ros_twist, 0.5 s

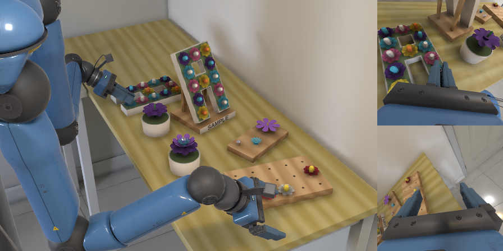R 568 -230 129, 74 18 -65, -11 -92 -38, 94. L 290 485 52, 80 -18 -57, -23 -97 -1, 9. Base. Camera 252 -1011 922, 13 82 -55, 98 -17 -2

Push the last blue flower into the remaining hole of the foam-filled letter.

right_twist: {linear: {x: 0.000, y: 0.000, z: 0.000}, angular: {x: 0.00, y: 0.00, z: 0.00}}
right_gripper: {position: 0.094}
left_twist: {linear: {x: -0.001, y: 0.001, z: 0.005}, angular: {x: 0.01, y: -0.01, z: 0.00}}
left_gripper: {position: 0.025}
cmd_vel: {linear: {x: 0.000, y: 0.000}, angular: {z: 0.000}}
